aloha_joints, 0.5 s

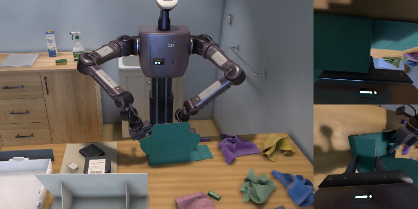R joints 89 41 -114 92 -44 20 137, 490 -98 94, -7 49 -87, -10 86 49, 50. L joints 77 28 -129 106 -15 -73 142, 498 102 37, 80 8 -60, -10 100 0, 2. Torso joints 819. Base. Camera 1869 -144 1067, -88 5 -48, 5 100 1
[1.336, 0.486, -2.253, 1.842, -0.263, -1.274, 2.473, 0.02, 1.549, 0.719, -1.990, 1.598, -0.775, 0.344, 2.391, 0.46, 0.819, 0.000, 0.000, 0.000]

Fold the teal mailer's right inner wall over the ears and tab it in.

[1.341, 0.473, -2.278, 1.833, -0.250, -1.260, 2.477, 0.03, 1.560, 0.867, -1.977, 1.666, -0.739, 0.335, 2.328, 0.49, 0.818, 0.000, 0.000, 0.000]
